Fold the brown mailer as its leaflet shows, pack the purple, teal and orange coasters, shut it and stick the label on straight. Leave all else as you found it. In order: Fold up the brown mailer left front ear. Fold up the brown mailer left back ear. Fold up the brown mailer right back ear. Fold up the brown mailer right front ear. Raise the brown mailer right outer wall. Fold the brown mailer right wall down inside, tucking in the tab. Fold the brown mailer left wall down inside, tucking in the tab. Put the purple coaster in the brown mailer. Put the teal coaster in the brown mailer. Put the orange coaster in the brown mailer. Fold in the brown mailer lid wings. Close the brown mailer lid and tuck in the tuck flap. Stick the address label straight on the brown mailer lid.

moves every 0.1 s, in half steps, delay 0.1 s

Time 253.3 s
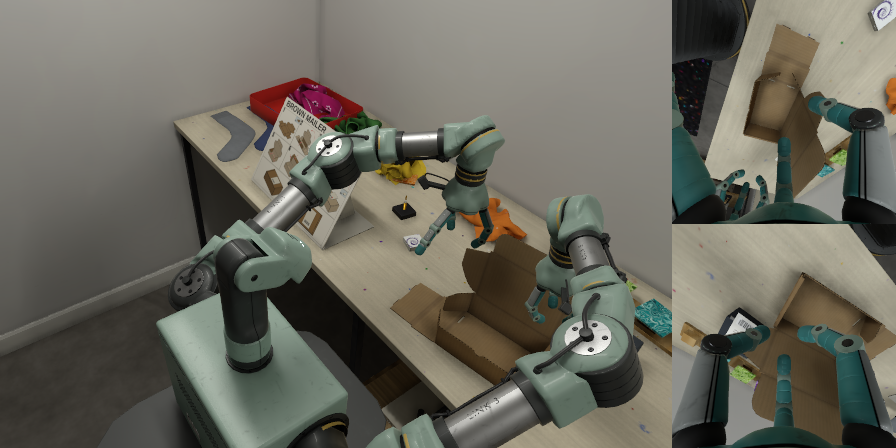C540 R611692411515599500431510572037t500473647i523513646m477513646e581634341 L569681455500600499489501599111t500540647i596444628m465480647e498640462

R494452496e499468530 L494454496e523462485
R496456496e501472528 L494458496e522466487
R496468496e505478528 L496470498e522474491
R496482498 L496484498
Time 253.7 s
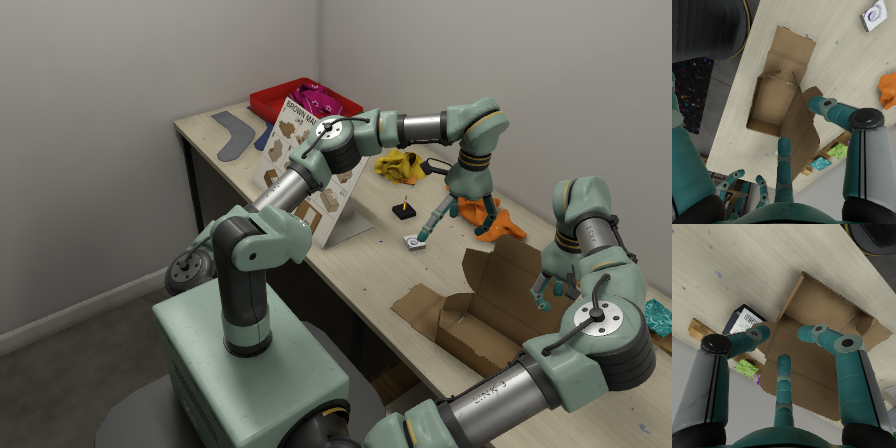C540 R611683411515599500431510572037t500473647i523513646m477513646e581625340 L569672455501600499489501599111t500540647i596444628m465480647e498631462

hold
hold
hold
L494500496
